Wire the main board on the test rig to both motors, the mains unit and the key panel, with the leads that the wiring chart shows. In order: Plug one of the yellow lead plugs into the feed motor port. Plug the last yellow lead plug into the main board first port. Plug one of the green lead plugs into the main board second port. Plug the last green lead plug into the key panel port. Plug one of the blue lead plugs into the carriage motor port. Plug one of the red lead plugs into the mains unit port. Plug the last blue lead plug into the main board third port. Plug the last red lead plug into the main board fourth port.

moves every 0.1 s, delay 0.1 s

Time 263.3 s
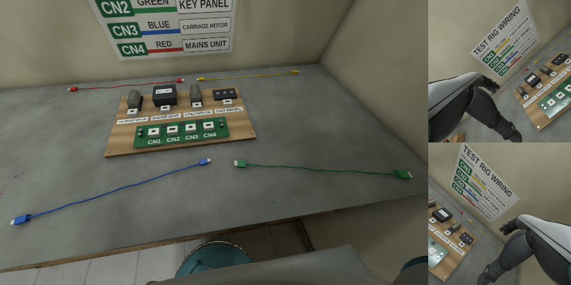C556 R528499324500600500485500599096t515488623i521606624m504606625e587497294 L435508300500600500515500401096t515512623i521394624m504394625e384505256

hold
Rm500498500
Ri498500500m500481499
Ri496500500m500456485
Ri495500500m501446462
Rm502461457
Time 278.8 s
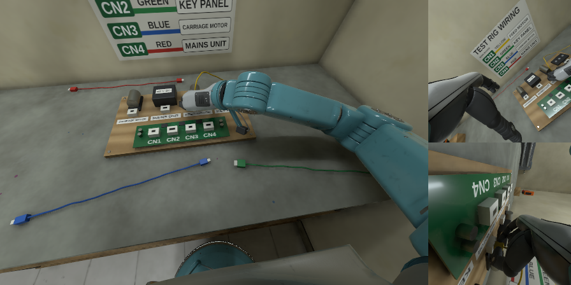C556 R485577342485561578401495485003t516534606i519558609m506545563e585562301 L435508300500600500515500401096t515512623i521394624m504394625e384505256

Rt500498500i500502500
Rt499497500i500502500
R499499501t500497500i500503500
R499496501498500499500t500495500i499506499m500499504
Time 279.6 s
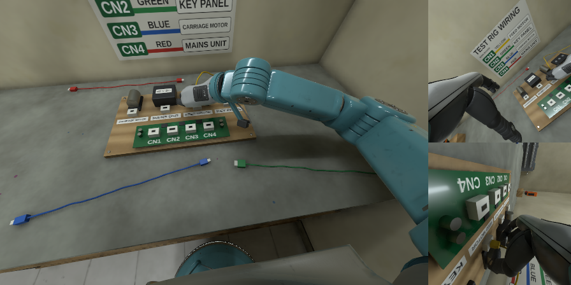C556 R485574343488565575401500485011t517528606i518566608m506543570e583557303 L435508300500600500515500401096t515512623i521394624m504394625e384505256

hold
Rm500500502
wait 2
Rt500505500i500495500
hold
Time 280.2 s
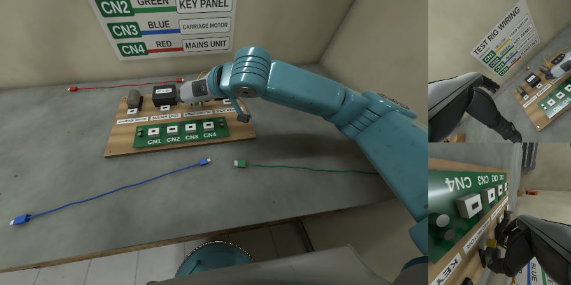C556 R485573343489567574401500485011t517528606i518566608m506543574e583556303 L435508300500600500515500401096t515512623i521394624m504394625e384505256

Ri500495500
Ri500495500
Rt500501500i500495500
Rt500502500i500495500
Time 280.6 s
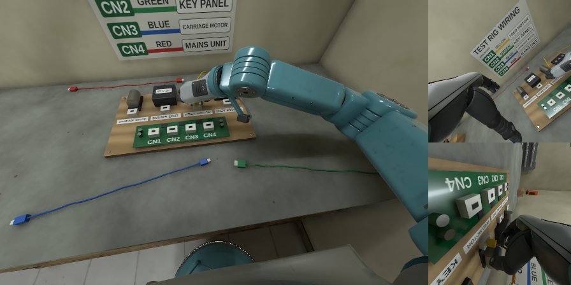C556 R485573343489567574401500485003t517533606i518559608m506543574e583556303 L435508300500600500515500401096t515512623i521394624m504394625e384505256

Rt500503500i501495500
Rt501500500i500499500
Rt501504497i501494496m500500499
Rt501510494i502489493m500500497
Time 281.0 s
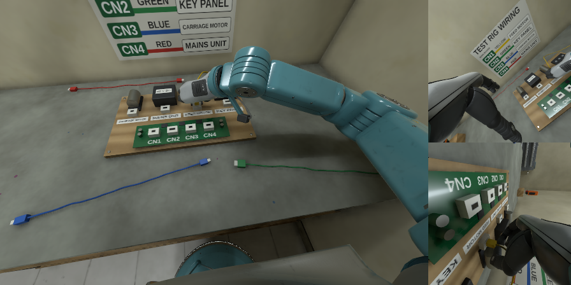C556 R485573343489567574401500485001t518534607i518557609m506543574e583556303 L435508300500600500515500401096t515512623i521394624m504394625e384505256

R500500500t502515491i503486490
Rm500500497
Rt501516491i503485490m500500497
Rt501511494i502487493m500500497
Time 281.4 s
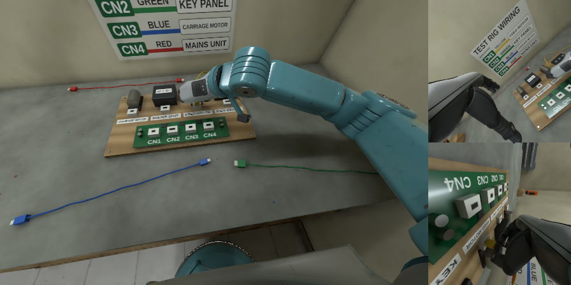C556 R485573343489567573401500485000t518538604i519554607m506543571e583556303 L435508300500600500515500401096t515512623i521394624m504394625e384505256

Rm500500497
Rt501512493i502487492m500500497
R501502500t501513492i502486491m500500497
R501503500m500500497
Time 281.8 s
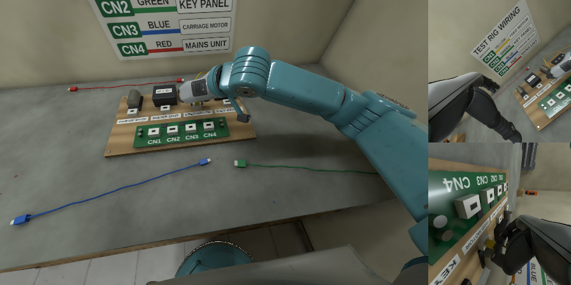C556 R485572342489567574401500485000t518538605i519553608m507543567e583556303 L435508300500600500515500401096t515512623i521394624m504394625e384505256

R501504500
R501505500m500501498
R502506500
R502507500m500501499
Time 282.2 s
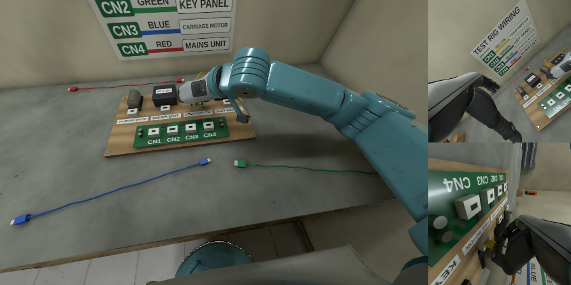C556 R485573342488567574401500485000t518539605i519553608m507544564e583557303 L435508300500600500515500401096t515512623i521394624m504394625e384505256

R502507501i503485491
hold
hold
hold
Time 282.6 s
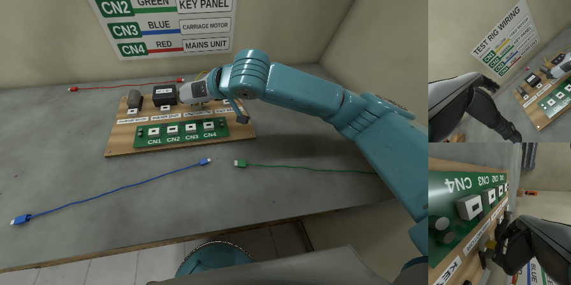C556 R485573342488567574401499485000t517539605i519553608m507545563e583557303 L435508300500600500515500401096t515512623i521394624m504394625e384505256

hold
Lm500501500
Li498500500m500515500
Li496500500m500547485
Li495500500m501554465
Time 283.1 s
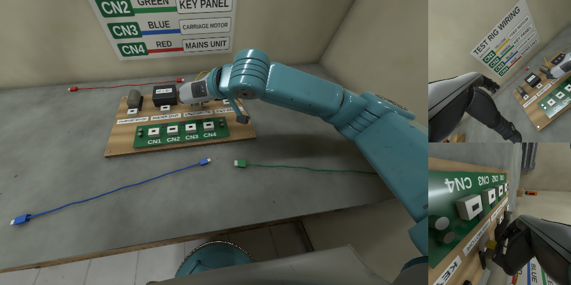C556 R485573342488567574401499485000t517539605i519553608m507545563e583557303 L435508300500600500515500401096t515512623i520394624m504405625e384505256

Lm502539454
Li498500500m502516466
hold
Lm500502495
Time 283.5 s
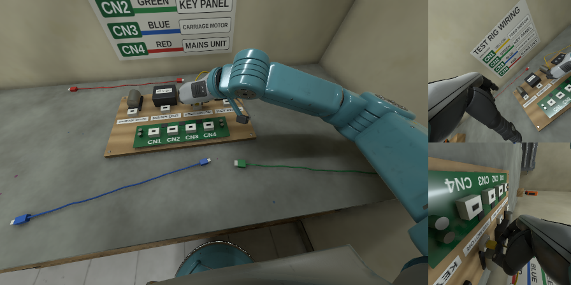C556 R485573342488567574401499485000t517539605i519553608m507545563e583557303 L435508300500600500515500401072t515512623i516395624m506455577e384505256

hold
R502504501t503511494i503487491 Lm500500499
R502500501t501503498i501496495m500498503
R502499501t501494502i499506498m500500506
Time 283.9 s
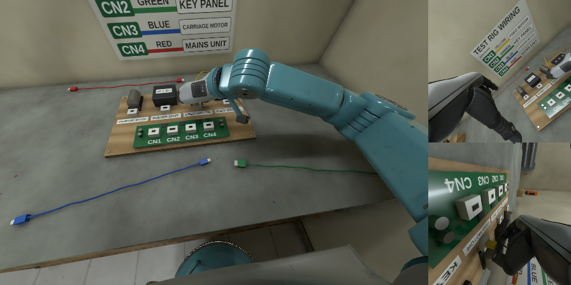C556 R485573342489567573401500485000t517539605i519554608m507544564e583557303 L435508300500600500515500401072t515512623i515394624m506456574e384505256

R502498501t501491502i499510500m500499507
Rt501491502i499509500
Rt500494501m500500502
R500497497t500498500i500501500m500500504
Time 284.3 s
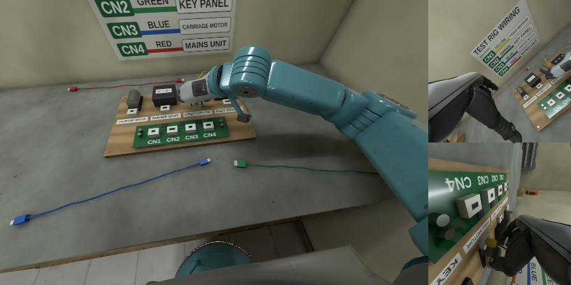C556 R485573343489567573401500485009t518530607i518564607m507543570e583556303 L435508300500600500515500401072t515512623i515394624m506456574e384505256

R501490491
R503480485t500501500
R505472481499500500500
R509466491494500499500
